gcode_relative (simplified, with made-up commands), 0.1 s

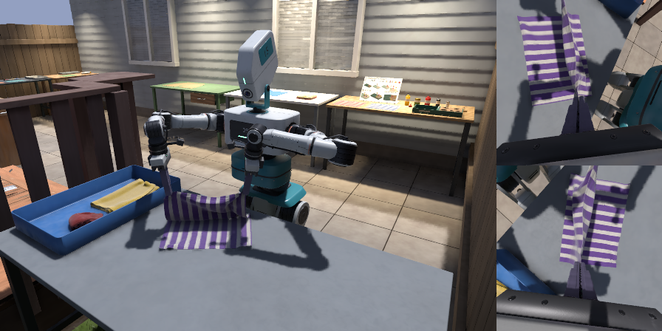R 522 -106 164, -8 7 -99, 77 63 -2, 2. L 330 134 163, -7 -25 -96, -76 -61 22, 2. Base. Camera 1265 867 739, -74 -57 -37, -61 79 -1

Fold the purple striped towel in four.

T1 G91 G1 X13.1 Y10.1 Z-16.4 A0.8 B-1.1 C0.1 S0.0
T2 G91 G1 X13.6 Y10.6 Z-16.6 A-0.9 B-0.7 C0.2 S0.0
